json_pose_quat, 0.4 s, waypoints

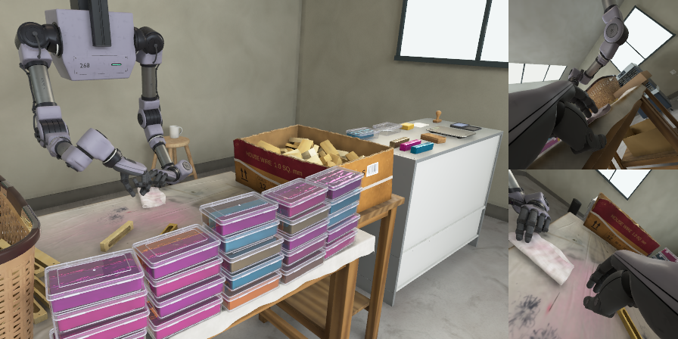R 507 -69 86, 1 8 -100, 17 98 8, 14, tips 15 32 124, 22 61 125, 5 61 125, -11 40 66, -27 37 60. L 308 54 -7, 37 -73 -57, -26 51 -82, 41, tips 15 -19 125, 23 -74 125, 5 -75 125, -11 -40 66, -27 -38 59. Base. Camera 1687 -550 589, -73 61 -32, 63 77 2
{"right": {"position": [0.507, -0.069, 0.086], "rotation": [0.004, 0.088, 0.995, 0.042], "gripper": 0.014, "thumb": [0.015, 0.032, 0.124], "index": [0.022, 0.061, 0.125], "middle": [0.005, 0.061, 0.125], "ring": [-0.011, 0.040, 0.066], "little": [-0.027, 0.037, 0.060]}, "left": {"position": [0.308, 0.054, -0.007], "rotation": [0.109, -0.207, 0.862, -0.449], "gripper": 0.041, "thumb": [0.015, -0.019, 0.125], "index": [0.023, -0.074, 0.125], "middle": [0.005, -0.075, 0.125], "ring": [-0.011, -0.040, 0.066], "little": [-0.027, -0.038, 0.059]}, "base": [0.000, 0.000, 0.000]}

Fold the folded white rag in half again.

{"right": {"thumb": [0.015, 0.031, 0.125], "middle": [0.005, 0.062, 0.125]}, "left": {"position": [0.309, 0.055, -0.003], "gripper": 0.029, "thumb": [0.015, -0.025, 0.125], "index": [0.023, -0.069, 0.125], "middle": [0.005, -0.067, 0.125], "ring": [-0.012, -0.040, 0.066], "little": [-0.027, -0.037, 0.059]}}
